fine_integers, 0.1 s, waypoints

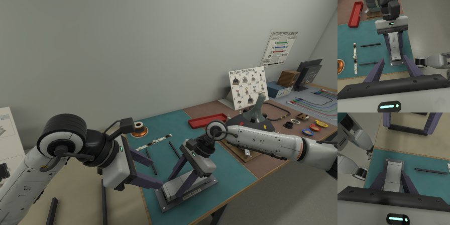R 406 -85 46, -15 53 -83, 96 27 0, 51. L 394 -8 163, 16 -55 -82, -96 -28 0, 70. Base. Camera 155 -15 530, 83 -15 -54, -17 -98 0
40591,-8471,4603,-15904,-21008,-4812,5121,39426,-843,16313,21519,-16180,6744,6998,0,0,0

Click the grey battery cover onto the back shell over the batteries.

40396,-8787,2783,-16084,-21101,-4412,4253,39593,-853,16221,21509,-16186,6691,6998,6,8,4
